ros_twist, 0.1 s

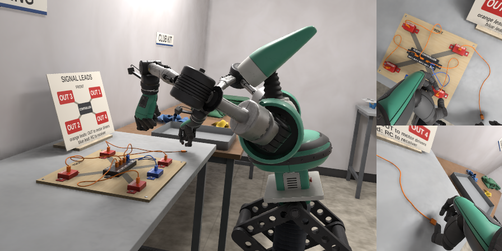R 437 -177 26, 2 1 -100, 65 -76 0, 12, tips 17 28 107, 17 66 108, 6 43 74, -10 40 66, -21 39 59. L 500 67 153, -24 -68 -69, -37 -59 71, 12, tips 18 -28 107, 17 -66 108, 6 -44 74, -10 -40 66, -22 -39 59. Base. Camera 39 1367 419, 24 -95 -19, -96 -26 8

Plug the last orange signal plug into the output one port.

right_twist: {linear: {x: -0.003, y: -0.001, z: -0.078}, angular: {x: -0.03, y: 0.02, z: -0.04}}
right_gripper: {position: 0.012}
right_thumb: {thumb_x: 0.000, thumb_y: 0.000, thumb_z: 0.000}
right_index: {index_x: 0.000, index_y: 0.000, index_z: 0.000}
right_middle: {middle_x: 0.000, middle_y: 0.000, middle_z: 0.000}
right_ring: {ring_x: 0.000, ring_y: 0.000, ring_z: 0.000}
right_little: {little_x: 0.000, little_y: 0.000, little_z: 0.000}
left_twist: {linear: {x: 0.000, y: 0.000, z: 0.000}, angular: {x: 0.00, y: 0.00, z: 0.00}}
left_gripper: {position: 0.012}
left_thumb: {thumb_x: 0.000, thumb_y: 0.000, thumb_z: 0.000}
left_index: {index_x: 0.000, index_y: 0.000, index_z: 0.000}
left_middle: {middle_x: 0.000, middle_y: 0.000, middle_z: 0.000}
left_ring: {ring_x: 0.000, ring_y: 0.000, ring_z: 0.000}
left_little: {little_x: 0.000, little_y: 0.000, little_z: 0.000}
cmd_vel: {linear: {x: 0.000, y: 0.000}, angular: {z: 0.00}}
